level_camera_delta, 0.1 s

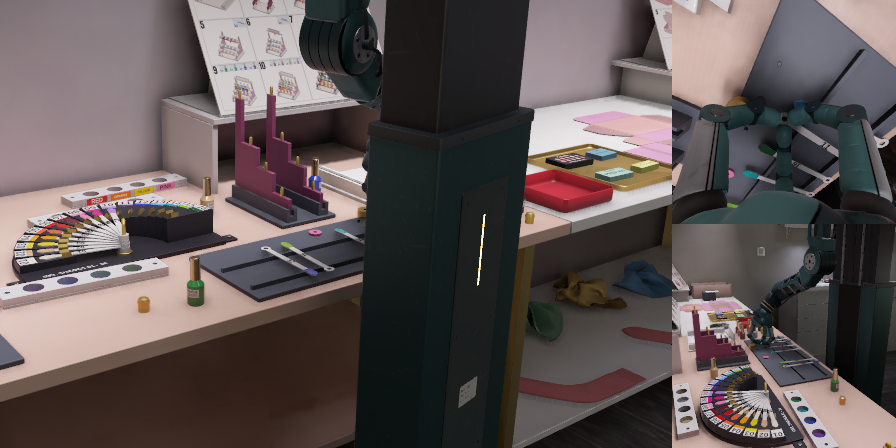R 115 548 1591, 3 100 9, 63 5 -78, 10, tips 0 -13 136, 12 7 137, -11 6 136. Base. Camera 564, 1 33 94, 100 -4 0

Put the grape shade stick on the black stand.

R497490498500497500490t500503498i496497497m504498498 B500500500
